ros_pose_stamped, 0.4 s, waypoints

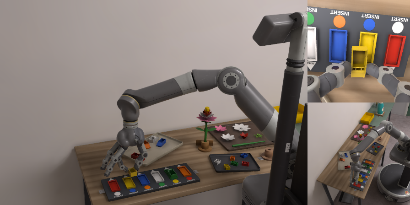R 316 593 76, -9 3 -100, -20 98 4, 23, tips 0 -24 176, 30 111 167, 0 22 178, -30 111 167. Camera -927 744 845, 91 -18 -36, -20 -98 0
pose: {position: {x: 0.3158, y: 0.5929, z: 0.0761}, orientation: {x: 0.101, y: -0.994, z: -0.017, w: 0.043}}
gripper: {position: 0.0228}
thumb: {thumb_x: 0.0000, thumb_y: -0.0240, thumb_z: 0.1760}
index: {index_x: 0.0303, index_y: 0.1107, index_z: 0.1671}
middle: {middle_x: 0.0000, middle_y: 0.0221, middle_z: 0.1782}
ring: {ring_x: -0.0303, ring_y: 0.1106, ring_z: 0.1671}

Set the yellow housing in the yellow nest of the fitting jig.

pose: {position: {x: 0.2940, y: 0.6078, z: 0.0700}, orientation: {x: 0.080, y: -0.995, z: -0.021, w: 0.048}}
gripper: {position: 0.0081}
thumb: {thumb_x: 0.0000, thumb_y: -0.0207, thumb_z: 0.1752}
middle: {middle_x: 0.0000, middle_y: 0.0164, middle_z: 0.1765}
